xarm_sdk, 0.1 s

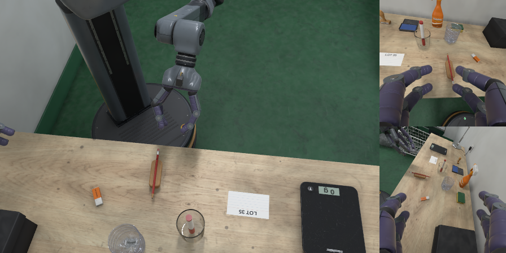R 445 -517 335, 61 45 -65, 76 -56 32, 151, tips 22 -87 176, 22 87 176, -22 87 176, -22 -87 176. L 548 -70 174, 42 -60 -69, -74 -66 13, 49, tips 22 36 176, 22 -32 176, -22 -32 176, -22 32 176. Camera 1031 -302 981, -47 28 -84, 60 80 -7
right.set_servo_cartesian([445.4, -517.3, 335.1, 153.9, -43.5, 72.1])
right.set_gripper_position(850)
right.move_thumb(22.1, -87.4, 176.0)
right.move_index(22.1, 87.2, 176.1)
right.move_middle(-22.1, 87.2, 176.1)
right.move_ring(-22.1, -87.2, 176.1)
left.set_servo_cartesian([548.5, -69.6, 173.7, 169.5, -45.7, -40.5])
left.set_gripper_position(274)
left.move_thumb(22.1, 35.9, 176.3)
left.move_index(22.1, -32.1, 176.2)
left.move_middle(-22.1, -32.1, 176.2)
left.move_ring(-22.1, 31.7, 176.2)

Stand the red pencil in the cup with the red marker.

right.set_servo_cartesian([445.4, -517.1, 335.2, 153.9, -43.5, 72.2])
left.set_servo_cartesian([527.7, -104.3, 143.4, 173.3, -45.2, -40.7])
left.set_gripper_position(136)
left.move_thumb(22.1, 21.9, 172.3)
left.move_index(22.1, -8.1, 169.2)
left.move_middle(-22.1, -8.1, 169.2)
left.move_ring(-22.1, 7.7, 169.2)
